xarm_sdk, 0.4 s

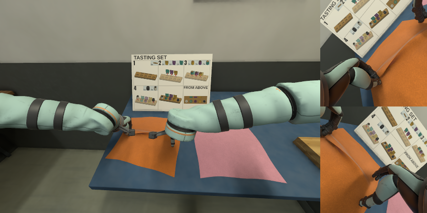R 568 -20 27, 1 0 -100, 100 -1 1, 62, tips 13 2 105, 17 77 105, 3 77 106. L 588 172 16, 1 0 -100, -100 2 -1, 0, tips 15 -33 104, 17 -42 103, 4 -40 101. Base. Camera 265 6 412, 79 6 -61, 6 -100 -2
right.set_servo_cartesian([568.0, -19.8, 27.4, 179.7, -0.3, 89.2])
right.set_gripper_position(658)
right.move_thumb(13.0, 1.8, 104.9)
right.move_index(17.4, 76.6, 105.5)
right.move_middle(3.3, 76.9, 105.6)
left.set_servo_cartesian([587.9, 172.0, 15.6, -179.4, 0.2, -90.9])
left.set_gripper_position(0)
left.move_thumb(15.0, -33.0, 104.5)
left.move_index(17.1, -41.6, 103.0)
left.move_middle(4.1, -40.5, 100.7)
base.move(0.0, 0.0, 0.0)

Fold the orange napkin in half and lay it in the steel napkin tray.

right.set_servo_cartesian([567.8, -19.8, 27.2, 179.7, -0.3, 89.2])
right.set_gripper_position(655)
right.move_thumb(13.1, 1.8, 104.9)
right.move_index(17.4, 76.8, 105.4)
right.move_middle(3.4, 76.6, 105.2)
left.set_servo_cartesian([591.3, 172.0, 20.6, -179.4, 0.2, -90.9])
left.set_gripper_position(342)
left.move_thumb(12.8, -13.9, 104.4)
left.move_index(17.5, -64.8, 105.4)
left.move_middle(3.7, -61.4, 105.1)
